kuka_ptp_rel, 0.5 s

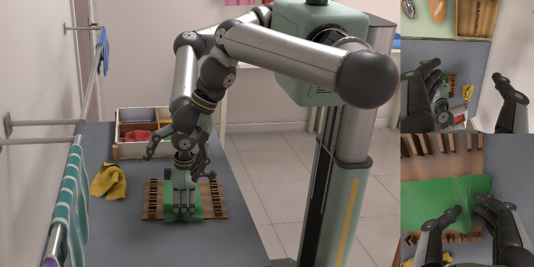R joints 81 -13 -114 71 -67 -2 91, 442 127 27, 0 0 -100, 9 100 0, 21, tips 0 -19 145, 23 21 147, 0 20 146, -23 19 147. L joints 122 73 -110 130 -79 -7 -34, 495 343 309, 42 1 -91, 91 -1 42, 99, tips 0 59 146, 23 -57 147, 0 -58 147, -23 -58 147. Torso joints 802. Base. Camera 572 1188 800, -15 -89 -44, -99 15 3

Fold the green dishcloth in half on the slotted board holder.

R: PTP_REL {A1 0.00, A2 -0.02, A3 -0.01, A4 -0.05, A5 0.00, A6 0.03, A7 -0.02}
R: GRIP(4.5)
R: SET_thumb({thumb_x 0.0, thumb_y 6.5, thumb_z 0.0})
R: SET_index({index_x 0.0, index_y -6.8, index_z -0.1})
R: SET_middle({middle_x 0.0, middle_y -5.0, middle_z 0.0})
R: SET_ring({ring_x 0.0, ring_y -6.8, ring_z 0.0})
L: GRIP(99.9)
